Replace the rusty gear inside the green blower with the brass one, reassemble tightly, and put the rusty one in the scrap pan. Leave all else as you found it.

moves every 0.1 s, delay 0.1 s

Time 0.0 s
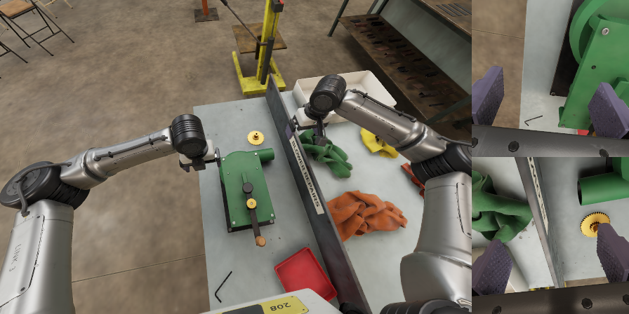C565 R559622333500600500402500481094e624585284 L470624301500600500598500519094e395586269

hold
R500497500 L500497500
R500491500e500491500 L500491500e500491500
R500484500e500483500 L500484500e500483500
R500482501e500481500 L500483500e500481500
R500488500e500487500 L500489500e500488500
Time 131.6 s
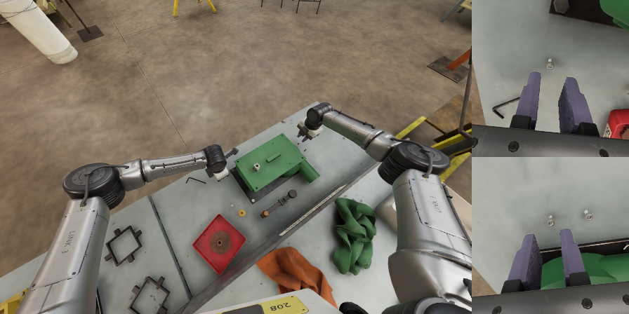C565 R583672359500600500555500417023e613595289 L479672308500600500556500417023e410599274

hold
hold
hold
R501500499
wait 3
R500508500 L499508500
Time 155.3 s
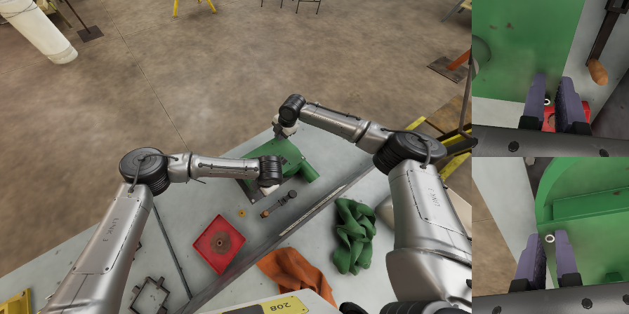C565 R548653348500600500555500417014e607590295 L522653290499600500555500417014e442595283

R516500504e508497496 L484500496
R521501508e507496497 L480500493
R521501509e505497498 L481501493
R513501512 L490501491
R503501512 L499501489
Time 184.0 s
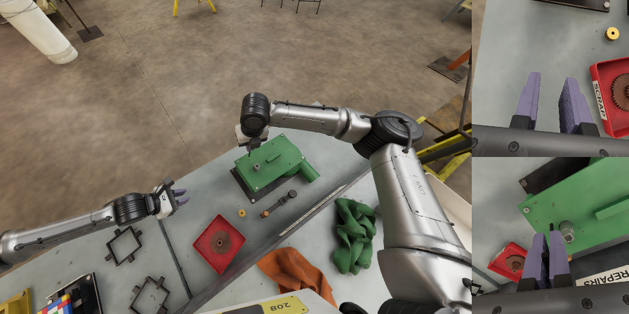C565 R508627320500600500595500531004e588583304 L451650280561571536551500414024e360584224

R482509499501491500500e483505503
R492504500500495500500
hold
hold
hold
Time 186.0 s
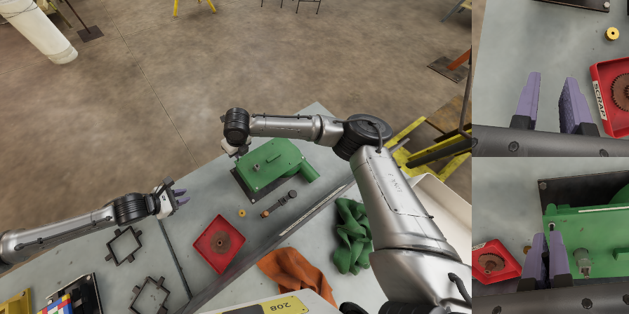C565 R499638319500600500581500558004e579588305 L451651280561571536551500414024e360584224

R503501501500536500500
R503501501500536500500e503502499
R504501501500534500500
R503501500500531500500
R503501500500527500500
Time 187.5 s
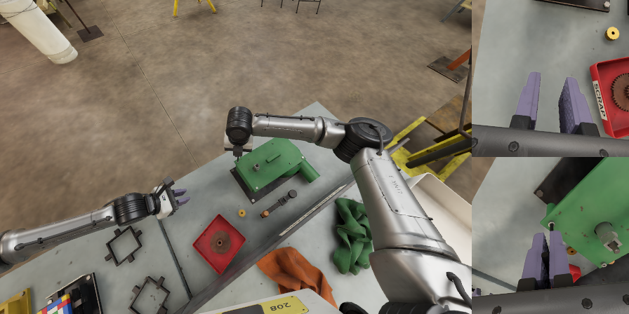C565 R500636319500600500600500494004e581590305 L451651280561571536551500414024e360584224

R492478494498496504500
R480492485495491510500
R468511475492486517500
R461524469490482522500
R459527467491481525500
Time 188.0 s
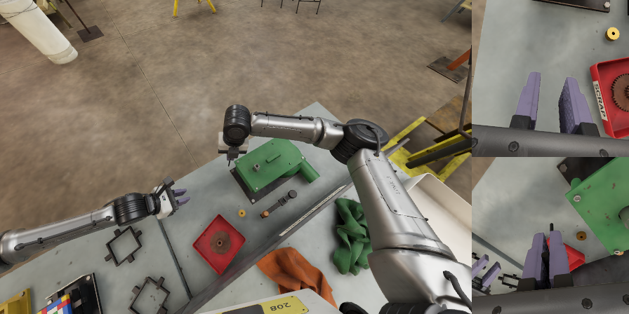C565 R491633311483598490598518509004e580591304 L451651280561571536551500414024e360584224

R457528467493482527500
R458528468495483527500
R460526469496485526500
R464523472497487524500
R474518480498491518500
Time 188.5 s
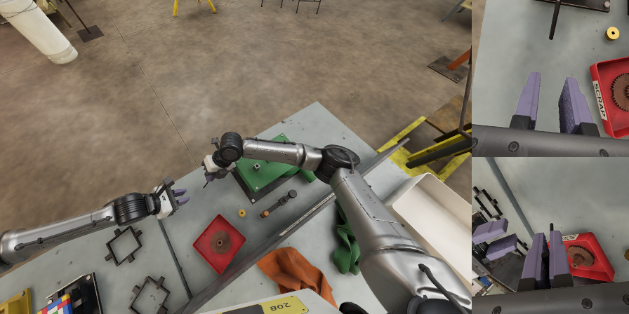C565 R470647295448580469573560532004e575612297 L451651280561571536551500414024e360584224

R483511487500494512500
R492505494500497506500e498506496
hold
hold
R501500501500500500500
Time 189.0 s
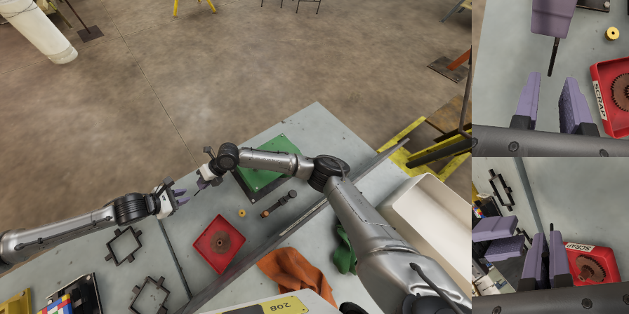C565 R463651290439571464561571536004e572620292 L451651280561571536551500414024e360584224

hold
hold
L502502502
L505505503
R500500500 L509510505
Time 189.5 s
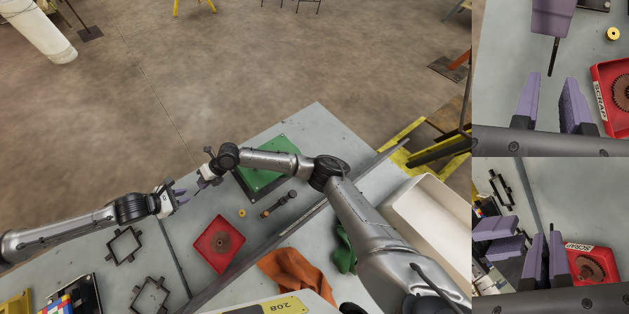C565 R464651290439571464561571536004e572620292 L452651280561571536551500414024e360584224

L512513506
L513515507
L512514508
L509511506
L506508504
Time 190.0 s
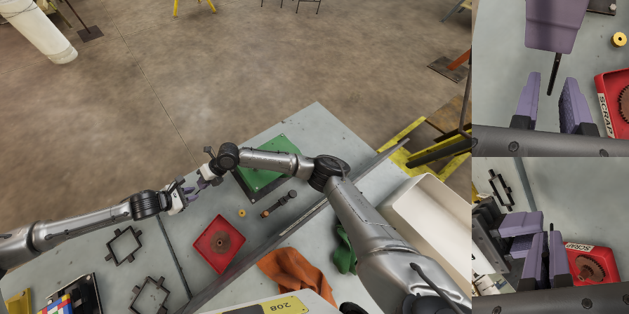C565 R464651290439571464561571536004e572620292 L458658284561571536551500414024e364591230

hold
L501501500
hold
L500500500500500500476
hold
hold
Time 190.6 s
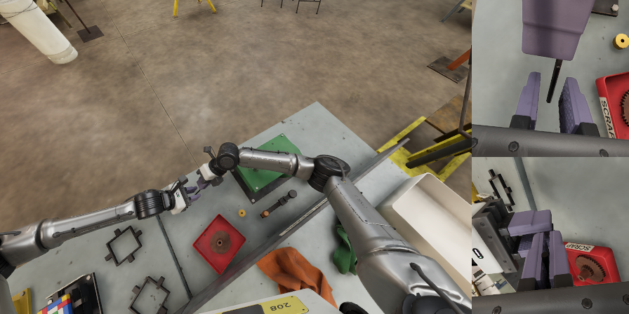C565 R464651290439571464561571536004e572620292 L459659284561571536551500414024e365593231

hold
hold
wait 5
R500500499500500500520
hold
hold
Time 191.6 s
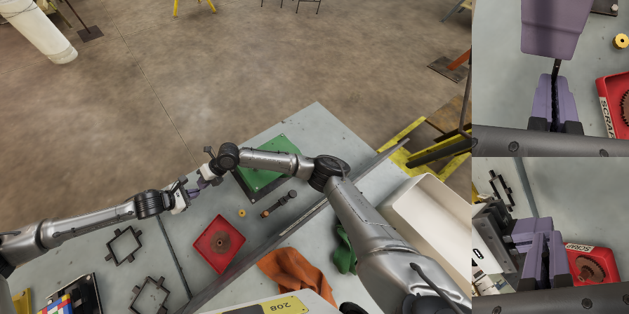C565 R464651290439571464561571536004e572620292 L459659284561571536551500414004e365593231

R500500500
hold
hold
R502498501
R505494503
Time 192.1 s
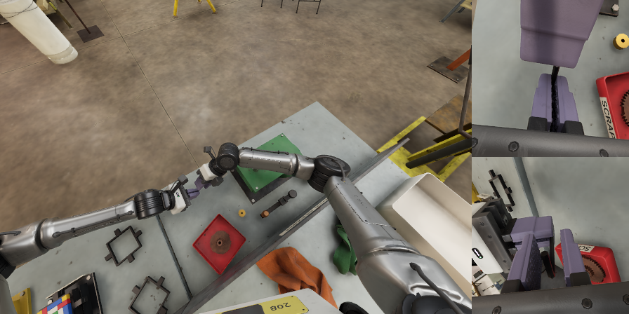C565 R464651290439571464561571536024e572620292 L459659284561571536551500414004e365593231

R510488506
R515482509
R517481510 L500501502496496500500
R513485508 L500504504490491500500
R511490506499501499524 L500508507482482499500e507505511
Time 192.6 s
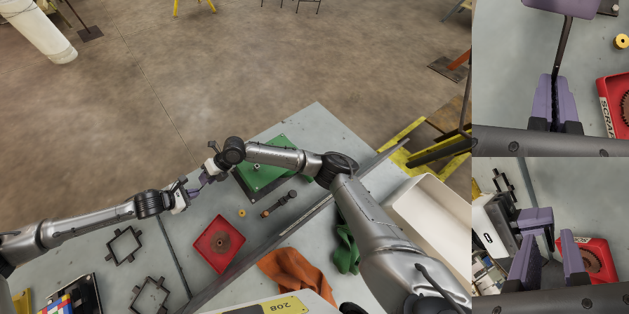C565 R469645293439571464561571536024e577617294 L458660284560571536553498415004e365593232

R511493504498503497500 L500512510475473499500e510509514
R520492505497506493500 L501514513472467499500e514513516
R532488508495511488500 L501515514471464500500
R542484511494516484500 L500514513473463501500
R547481512494519482500 L500514513474462503500
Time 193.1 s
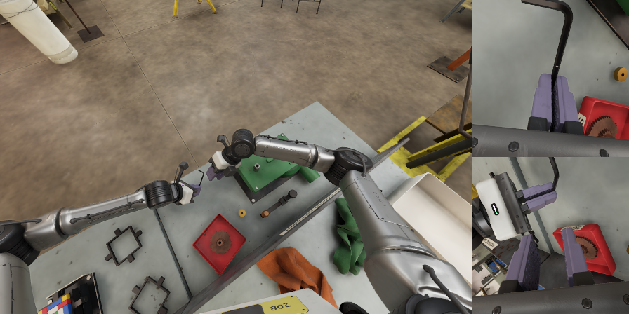C565 R479640296443575466570566527032e585611295 L459666290546584528584468457004e371598238

R550480510494520481500 L500514513476461504500
R552481507494521481500e535470498 L500514513478459504500e520512519
R552485502495523481500 L499514512481458505500
R553494496496525481500 L499513513483458507500
R553503491497526481500 L499514512484458508500
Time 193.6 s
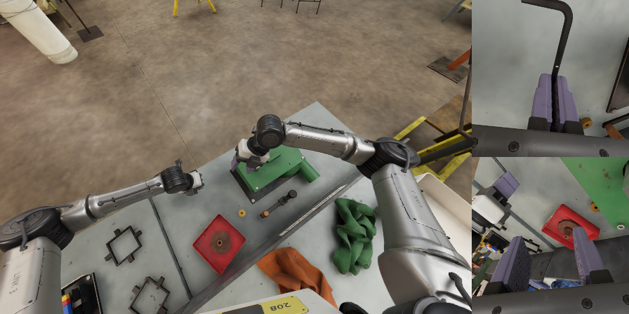C565 R505630301460589477591539490048e603597294 L458673297525596515589471537004e381606247

R554510488498527482500 L500513513486457509500e525512517
R552514485499527483500 L500515511489459510500e525511516
R550518481500526484500 L500517510492464509500
R547521477502526485500 L499520506495475507500
R545522474503526486500 L499520503498488504500
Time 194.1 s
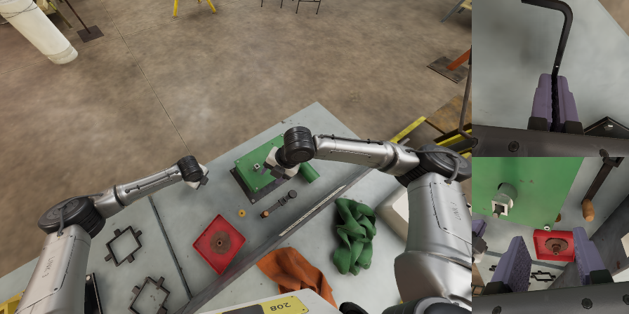C565 R532635294481598489584511446048e621592284 L458681303503600502542497591004e393613255

R541523475503524488500 L499517501
R536525478504521490500 L500511500
R526529484503515492500 L500505500500501500516
R514532491502508496500
R504535497 L499501500500500500500
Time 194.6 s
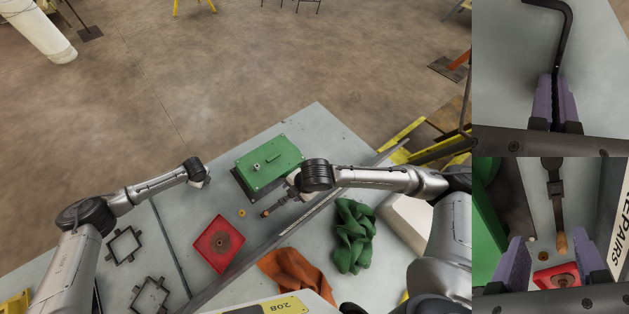C565 R552648283499600500557500418048e633593271 L458688304499600500532500595004e397617255

R501536500
R500536501500500499500
R500535502
R500531501500500500500
R500523500e496507501
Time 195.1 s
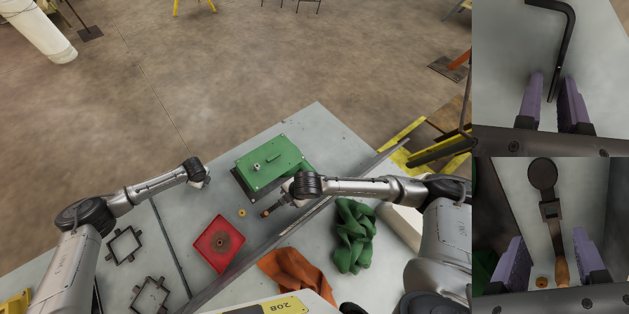C565 R553667282500600500555500417048e631601269 L458688303500600500532500595019e397617255

R501513500
R500505501
hold
hold
hold
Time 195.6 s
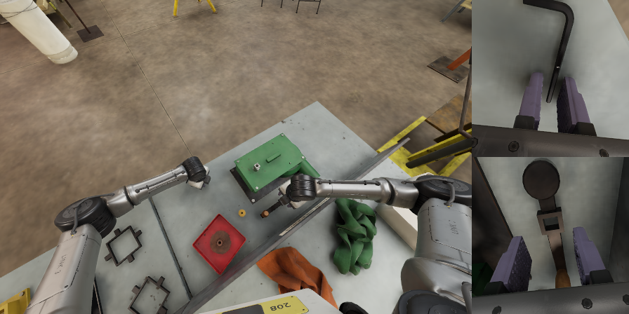C565 R553673282500600500555500417048e630603269 L458687303500600500532500595019e397616255

hold
R500505500 L500493501
R500512500 L502483499500501500526
R500521499 L511474493500509500500e496487506
R500526498 L521472484500518500500
R500524498 L532473476500527500500
R501519500 L538475471500533500500
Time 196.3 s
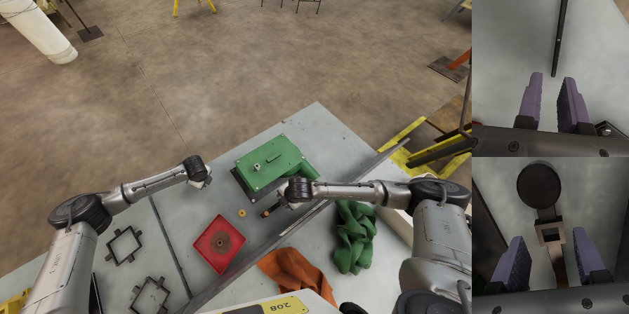C565 R553681282500600500555500417048e629606269 L462678300500600500544500590020e396613257

R500513500 L541476469500536500500
R500509500500500500460 L541476469499536500500e520489520
R500505500500500500460 L541476468499535500500
R501502500500500500460 L541477469499535500500
R500500500500500500460 L543481468500536500500
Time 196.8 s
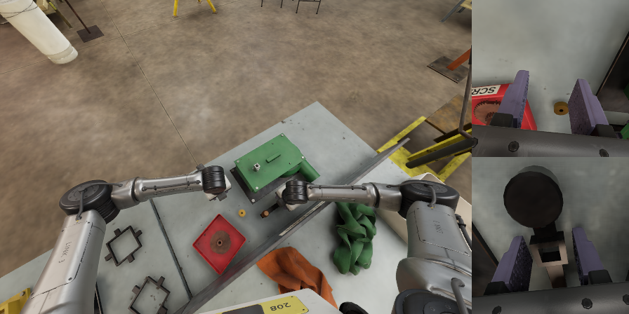C565 R553688282500600500555500417042e627609268 L483666285500600500588500547045e404608266

R500500500500500500467 L542487468500536500500
L538498471499533500500e537497516
L532508476499528500500
L520520485500517500500
L508529493500507500500
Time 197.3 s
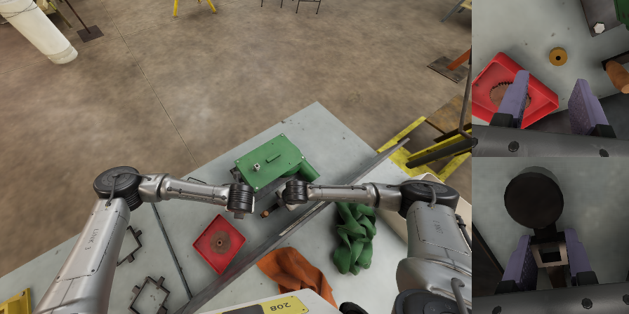C565 R553688282500600500555500417032e627609268 L503662270499600500599501489045e422607275

L501528498
L500520500
L500510501
hold
hold
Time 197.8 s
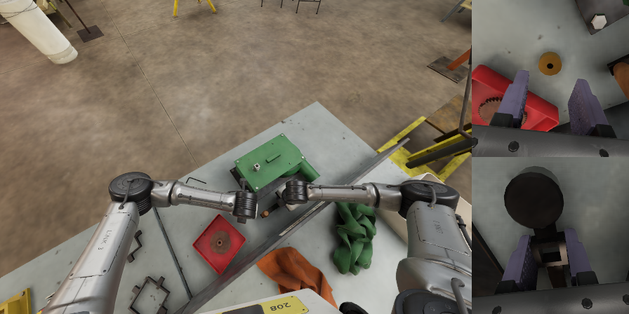C565 R553688282500600500555500417032e627609268 L505673268499600500598501482045e425612273

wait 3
L499500500
hold
L499500500
hold
hold
R501488501 L500502500500504500500
R502476502 L500505500500509500500
R507464506 L501508500500514500500
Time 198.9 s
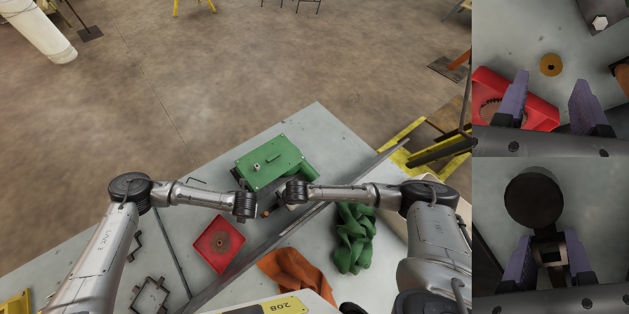C565 R553686282500600500556500417032e627609268 L505673268499600500598501481045e425612273

R511457508 L501510501500518499500
R511454507 L500511501500520499500
R507454505 L500511500500520500500e504494504
R504455503 L500511500500519500500e506494505
R503454503 L500512500500518500500
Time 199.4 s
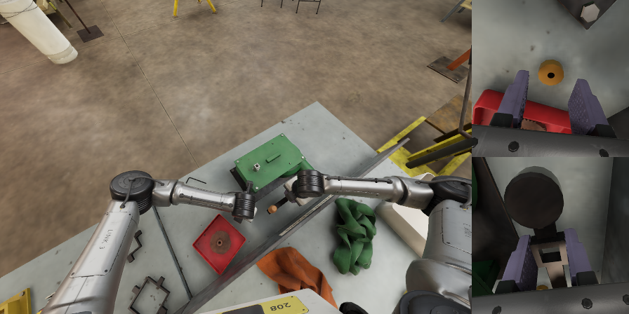C565 R557666284500600500555500417032e634597267 L505678268500600500588500452045e426611274

R503455503 L500515500500513500500
R502456506 L500517500500507500500
R498463516 L500516500
R494472528 L500511500500501500460
R487481538e484494523 L500506501500500500460
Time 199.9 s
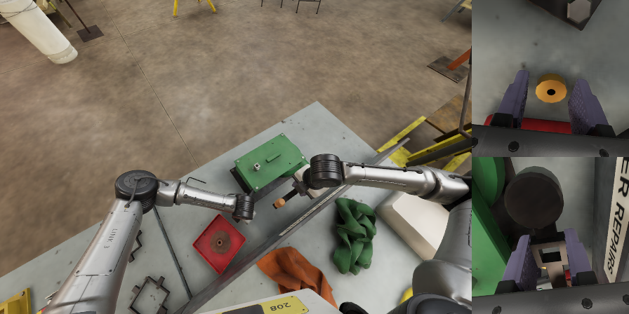C565 R558643288500600500556500417032e637588268 L505686268500600500576500435045e428612274

R480486542 L500502501500500500460
R472488536 L500500501500500500460
R464487526
R456487515
R450486509
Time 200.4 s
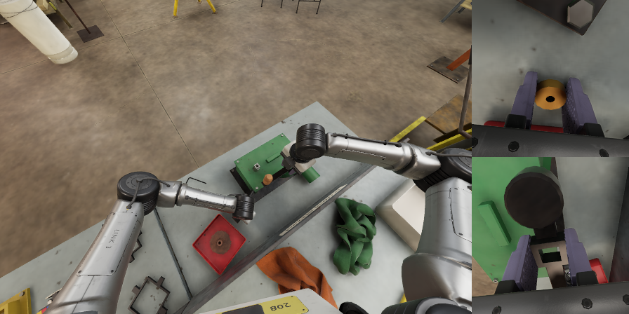C565 R546636305500600500555500417032e624588282 L505688268500600500576500435029e429613273

R448487506
R451490505
R464501503
R478512502
R491517501
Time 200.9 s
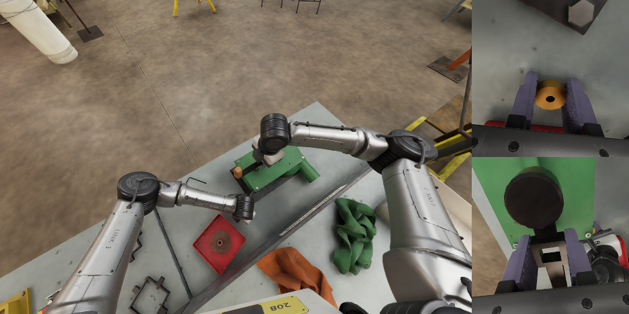C565 R522632308500600500556500417032e603592297 L505688268500600500576500435029e429613273

R498515500
R501508500
hold
hold
hold
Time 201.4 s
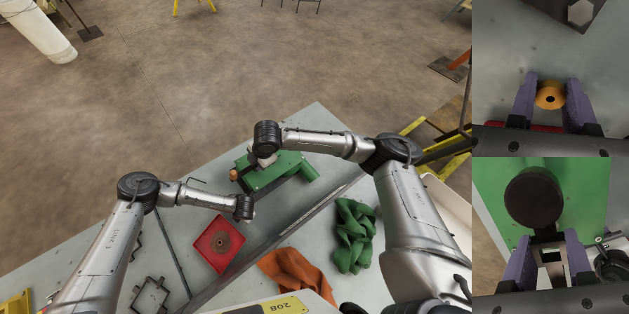C565 R519638309500600500555500417032e600595296 L505688268500600500576500435029e429613273

R500499500
hold
R500502500
R500507500
R500512500
R500512500
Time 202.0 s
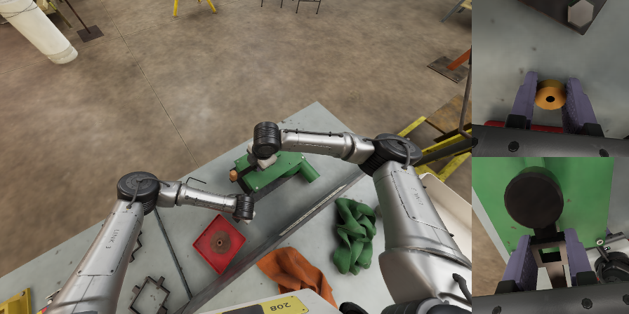C565 R519641308500600500555500417032e600596296 L505688268500600500576500435029e429613273

R500509501
R500505501
R500503500
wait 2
R500502500
R500501500
R500501501
hold
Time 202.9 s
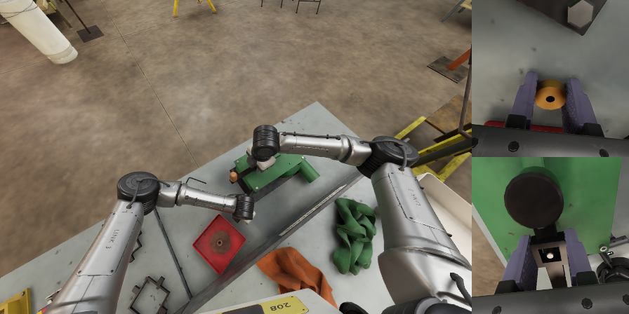C565 R519644309500600500556500417032e600598296 L505688268500600500576500435029e429613273

R499501501
R498501500
R498501499
R499501498
R501500498
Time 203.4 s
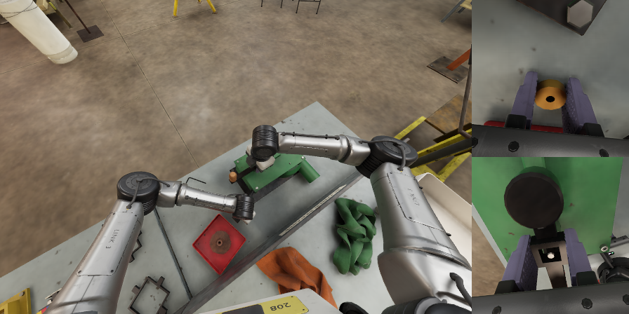C565 R519644308500600500555500417032e600598296 L505688268500600500576500435029e429613273

R502498499
R502498500
R502498501
R502498502
R501498502
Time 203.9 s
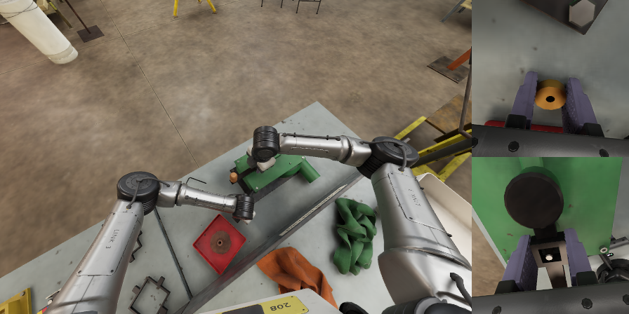C565 R520645308500600500556500417032e600598295 L505688268500600500576500435029e429613273

R499498502
hold
R499499501
R500500499
hold
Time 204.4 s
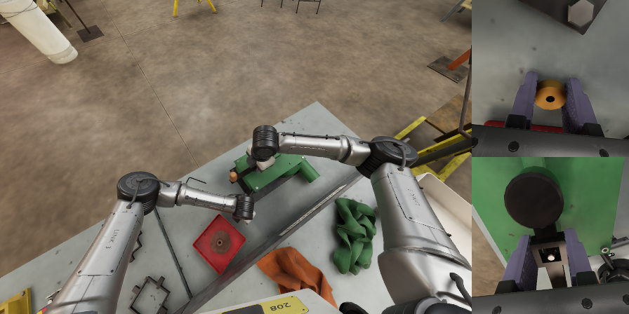C565 R519645309500600500556500417032e600598296 L505688268500600500576500435029e429613273

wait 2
R500500500
R500501500
R500503500
R500504501
R500503501
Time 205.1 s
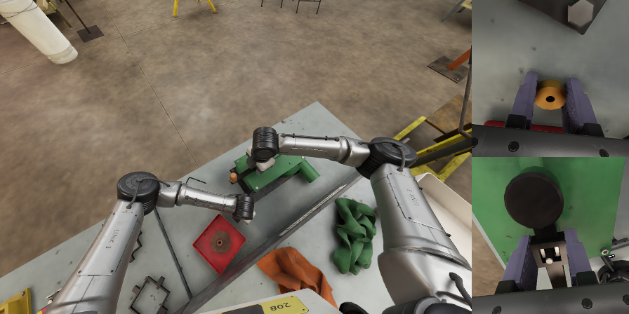C565 R519646308500600500555500417032e600599295 L505688268500600500576500435029e429613273

R500501501
R500500500
hold
hold
R500501500500500500512 L500493500500500500507
R500500500 L500485500
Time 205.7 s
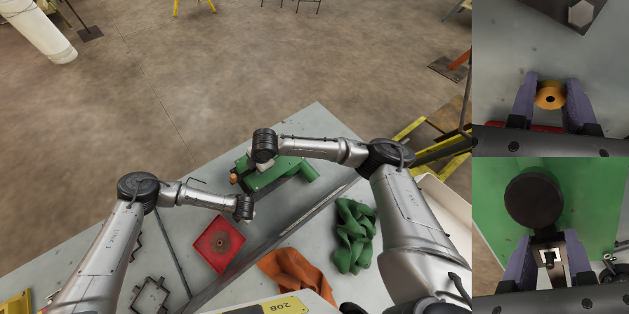C565 R519647308500600500556500417032e600600295 L505688268500600500576500435029e429613273

R500494500 L500474500
R501486500 L500466500
R501473501 L500461500e496478510
R503468503 L500460501e497476510
R512471509 L500460500
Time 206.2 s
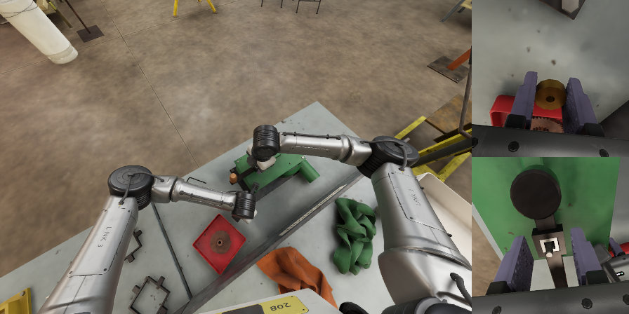C565 R519642308500600500555500417044e600597296 L505674268500600500576500435030e427606276

R524480515 L500460500
R537489523 L501461500
R545495528 L501460500
R547498531e531486484 L500460500
R547498531 L500460501
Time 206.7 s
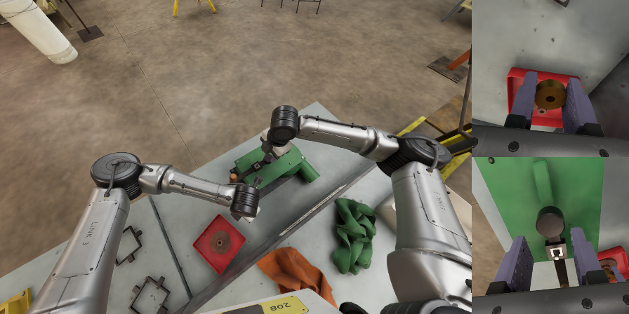C565 R533633318500600500556500417044e611590292 L505653268500600500576500435030e425595280

R548498531 L502461506500501500500
R547498530 L505461513500503500500
R544498529 L509462524500505500500e507470507
R539498526 L512464534500506500500
R529499520 L514472540500507500500
